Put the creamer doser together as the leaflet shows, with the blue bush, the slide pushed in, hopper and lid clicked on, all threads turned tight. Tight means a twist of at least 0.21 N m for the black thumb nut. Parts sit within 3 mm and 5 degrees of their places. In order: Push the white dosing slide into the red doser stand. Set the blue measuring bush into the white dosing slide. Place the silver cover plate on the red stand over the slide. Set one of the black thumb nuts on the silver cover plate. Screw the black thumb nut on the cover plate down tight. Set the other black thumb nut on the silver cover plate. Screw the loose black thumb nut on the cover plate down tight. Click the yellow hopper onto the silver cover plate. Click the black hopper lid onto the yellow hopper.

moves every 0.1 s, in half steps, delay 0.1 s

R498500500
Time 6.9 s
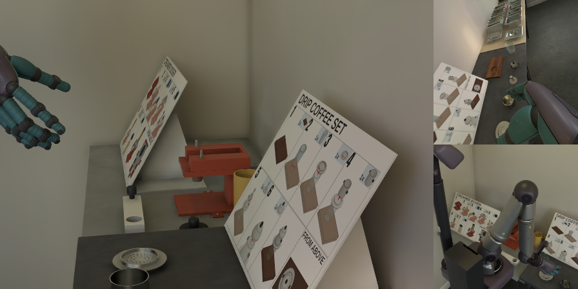C515 R441549494577557529507537408096t515488623i521606624m504606625r487607622l472604602e398424516

B500503500
B501511500
B502522500
B504534500
B505544500
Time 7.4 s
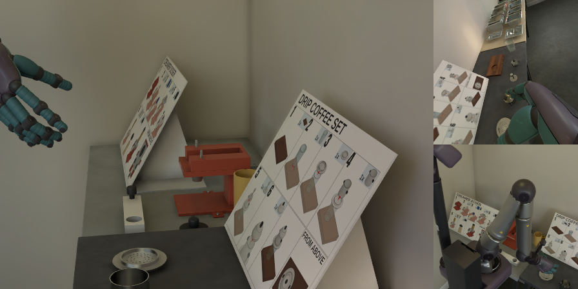C515 R441549500577557529507538408096t515488623i521606624m504606625r487607622l472604602e398425521

B505552501
B505558501
B506563500
B507566500
B507566501
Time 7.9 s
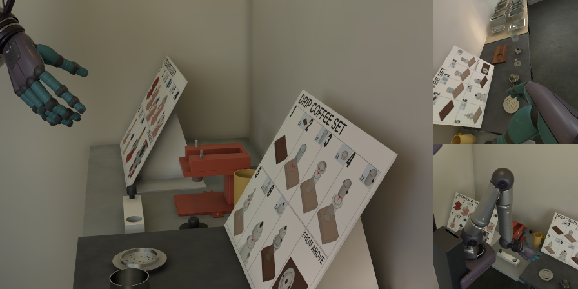C515 R442549531577557529507538408096t515488623i521606624m504606625r487607622l472604602e399425550

B506565501
B506563500
B506558500
B505551500
B504543500
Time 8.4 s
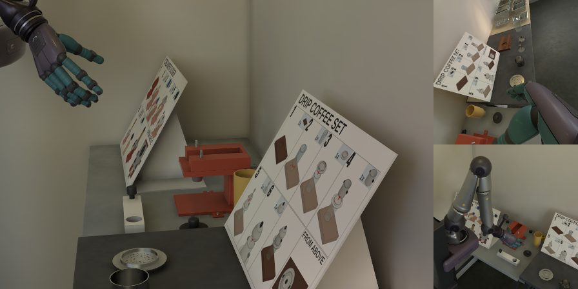C515 R444549566577557529507537407096t515488623i521606624m504606625r487607622l472604602e400425584

B503533500
B502522501
B501511501
hold
hold
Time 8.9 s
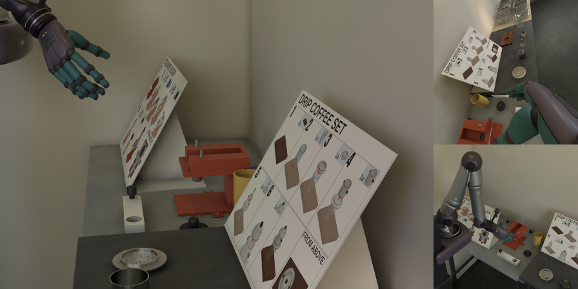C515 R444549579577557529508537408096t515488623i521606624m504606625r487607622l472604602e401425600

hold
hold
hold
hold
Ri501500500r500489501l500498501
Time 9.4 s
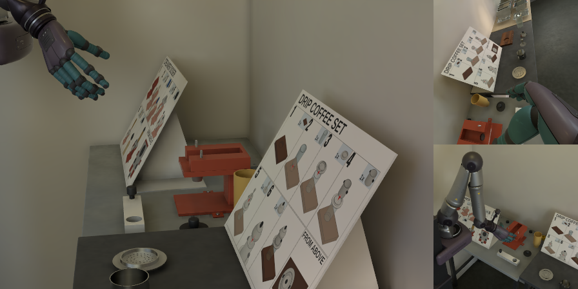C515 R444549579577557529508537408096t515488623i521606624m504606625r487607622l472604602e401425600

Ri502500500m501500500r500458494l502476507
Ri502500500m502500500r502437467l506446496
Rm502500500r503450448l507439468
Rl505462455
Rl501489465
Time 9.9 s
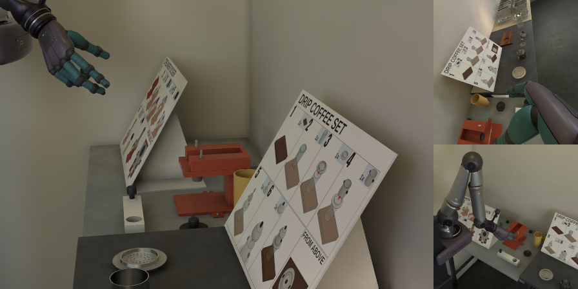C515 R444549579577557529508537408096t515488623i523606624m506606625r490540580l478541586e401425600

Rl500500486
Rt500501500i501499500m500499500r500500495l500501494
R503514508498494502500t500512501i500485501m500488500
R509538519497486505500i500485501
R518568530492464513500t500514501i500487500m500488500
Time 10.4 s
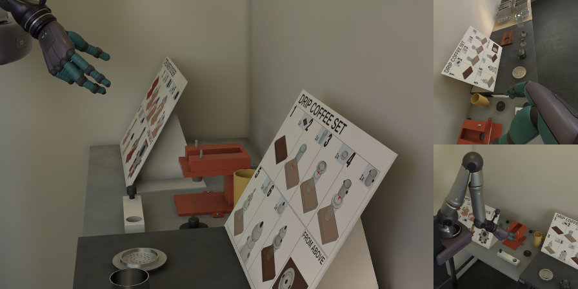C515 R444550579576557530509537408088t515495624i523596626m506599625r490540567l478539560e401425600

R527590537485440520500t500512500i500489500m500488500
R529602536475420526500t500512500i500495500m500488500
R527604537469410526500t500506500i500495500m500494500
R525600533465404523500t500504500i500497500m500495500
R523596531462402519500t500505500i500496500r500501499l500500499e585576498
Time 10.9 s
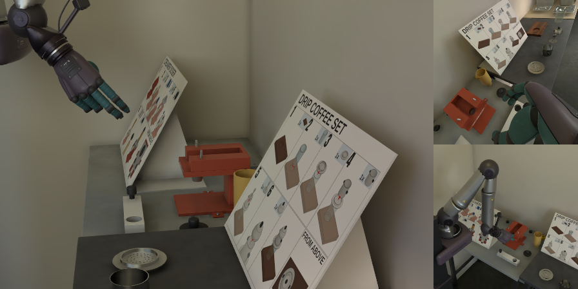C515 R449569587547573550545528416058t515511624i523583625m506584625r490540566l478539560e418437591

R520594529460402514500t501519498i500491499m500491498r500500498l501500498
R518596528457404508500t500507500i500496500m500496500r500500499l500500499
R516598528456404500500t500496500i500502500m500501500r500500501l500500501
R512600527457404496500l500500501
R508608525458404490500
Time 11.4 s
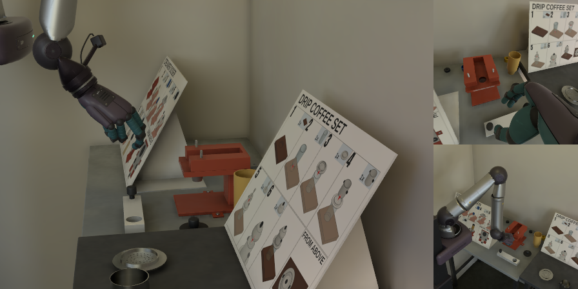C515 R452589593507589544589514457047t515517624i523579625m506579625r490540566l478539559e435454592

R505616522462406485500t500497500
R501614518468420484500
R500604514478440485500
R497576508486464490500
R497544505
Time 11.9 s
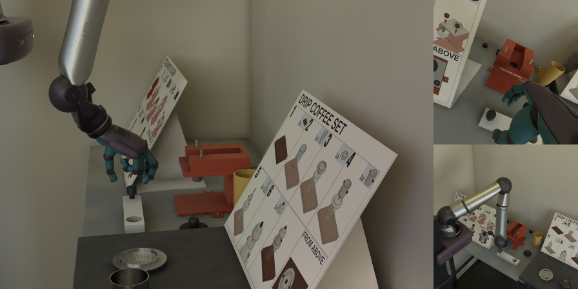C515 R452612596496597523599501511053t515513624i523581625m506581625r490540566l479539560e449478595

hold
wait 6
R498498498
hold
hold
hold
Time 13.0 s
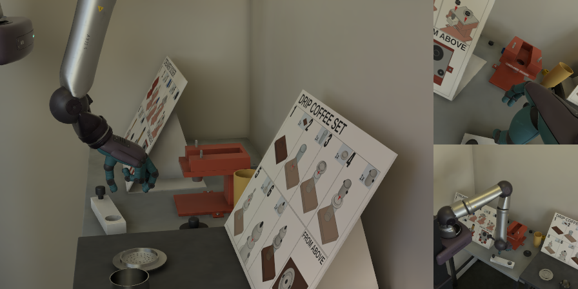C515 R452616596497598521599500515053t515513624i523581625m506581625r490540566l479539560e451484595

R494476503496496499500e501480518
R487454508488494498500
R465444521471486494500
R438452535454480490500
R413484544441474486500
